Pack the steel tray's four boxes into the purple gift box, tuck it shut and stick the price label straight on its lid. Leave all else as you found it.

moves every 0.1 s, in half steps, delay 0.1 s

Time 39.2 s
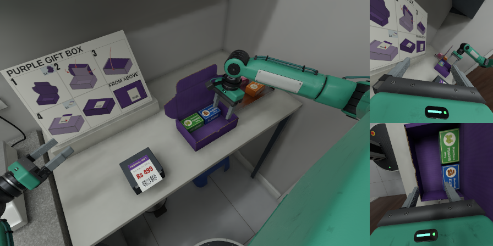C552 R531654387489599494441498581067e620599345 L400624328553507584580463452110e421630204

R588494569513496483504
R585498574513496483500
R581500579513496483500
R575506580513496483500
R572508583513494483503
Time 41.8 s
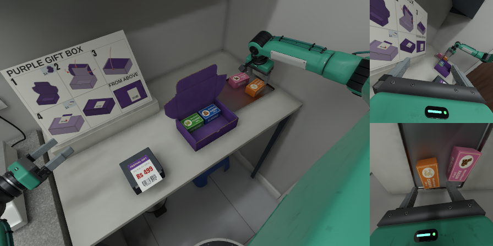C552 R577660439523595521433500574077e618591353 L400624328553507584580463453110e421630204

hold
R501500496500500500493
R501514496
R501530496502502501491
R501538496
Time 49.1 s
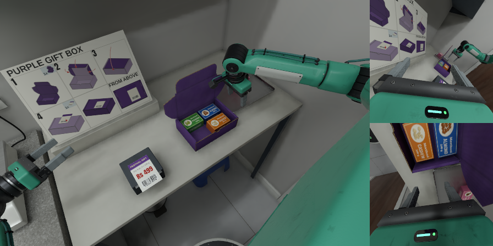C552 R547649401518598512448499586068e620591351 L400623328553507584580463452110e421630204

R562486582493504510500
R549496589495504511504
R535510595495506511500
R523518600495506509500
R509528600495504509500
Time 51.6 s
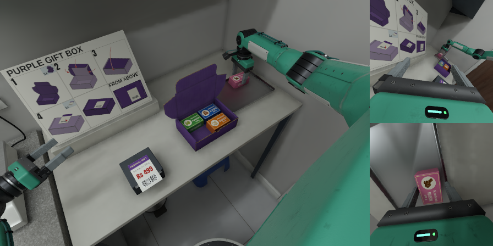C552 R558672454500600500456500590069e582596365 L400624328553507584580463453110e421630204

hold
R501496496500500500477
hold
R499496496
hold
hold
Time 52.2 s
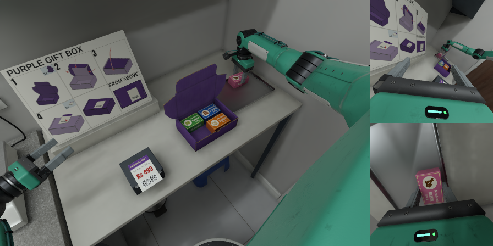C552 R558672454500600500456500590055e582595365 L400624328553507584580463453110e421630204

R501496496502500501491
hold
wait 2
R499496496
R499492496
R499466496
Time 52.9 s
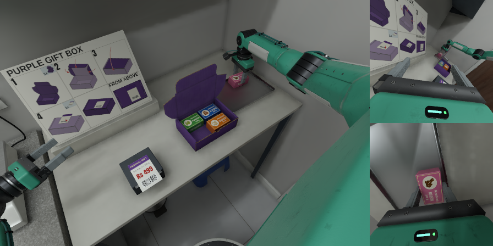C552 R558672454500600500456500590054e583596365 L400624328553507584580463453110e421630204

R502438492
R504416480e552482500
R502412463498500499500
R501434432
R501462402498498499500
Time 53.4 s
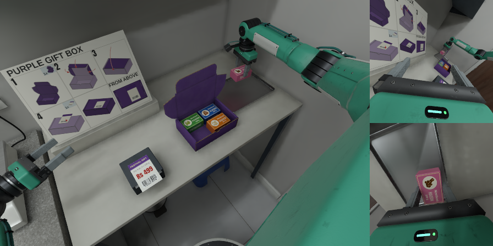C552 R559655449500600500456500590054e599593362 L400624328553507584580463452110e421630203

R503480388499496502500
R501480386499496502500
R499482387
R497484387498498501500e569468468
R488486388498496501500e557466475
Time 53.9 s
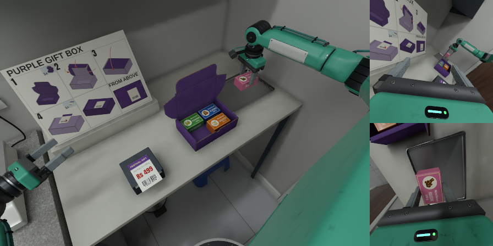C552 R559650421500600501454499589054e623588350 L400623328553507584580463452110e421630204

R477486390498496499500
R461490395498496499500
R448494400
R432500410498496501500
R423502420499496502500
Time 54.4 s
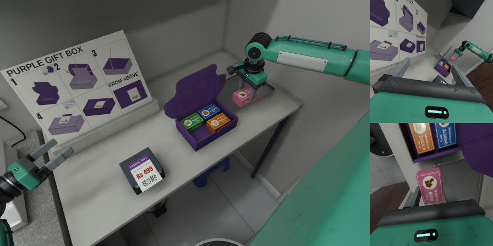C552 R549649395501600500451500587054e628587347 L400624328553507584580463452110e421630204

R413504432500496500500
R407506440500496500500
R401508447
R401508453499496502500
R401508453
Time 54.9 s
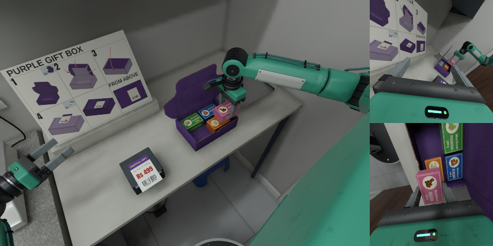C552 R526651380500600500448500585054e611604348 L400624328553507584580463453110e421630204

R405508454500496500500
R422508461
R442504471502498501500
R471500484
R491498493
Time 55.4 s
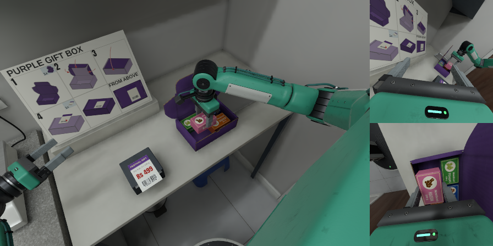C552 R506653371500600500445500584054e595613348 L400624328553507584580463453110e421630204

hold
hold
R503520497
R504542495500498500500e504504493
R504554493
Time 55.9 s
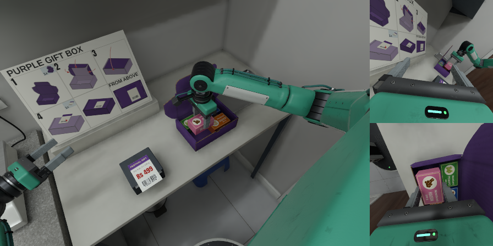C552 R505656370500600500445500584054e595614347 L400624328553507584580463453110e421630204

R503550497
R501540498
R501530498
R502524499
R503522497
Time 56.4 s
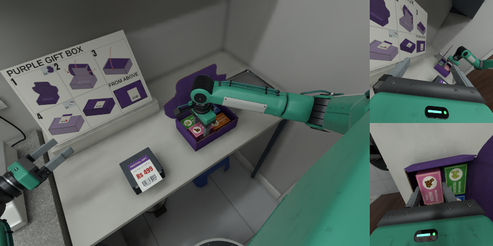C552 R506668370500600500445500583054e596616344 L400624328553507584580463453110e421630204

R502520499
R502520499
R502512499
hold
hold
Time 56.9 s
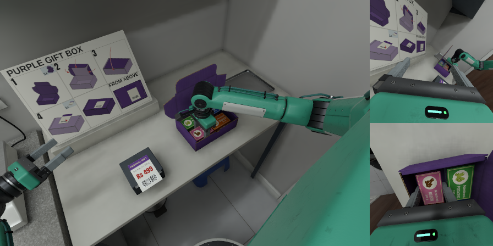C552 R506672370500600500445500583054e596617343 L400624328553507584580463452110e421630204

R502500499500500500510
R502500499500500500504
hold
hold
R500488500
